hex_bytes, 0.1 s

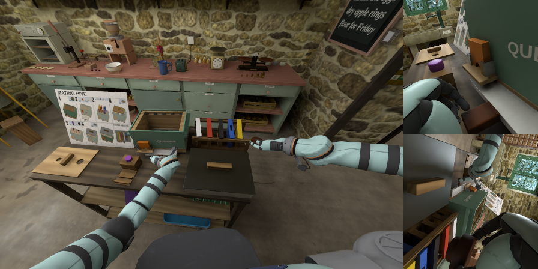R 247 435 389, -3 58 82, -100 -1 -4, 23, tips 13 22 104, 13 76 106, 5 38 53. L -236 655 455, -1 82 57, 99 6 -8, 24, tips 13 -14 91, 13 -64 92, 5 -37 55. Base. Head -6 45. Camera 1566, 0 71 71, 100 0 0

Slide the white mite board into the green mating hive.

8027FE7FC800800800E7780080080080080080080080080078D8427DA800800800B328008008008008008008007FF80F800800800800800
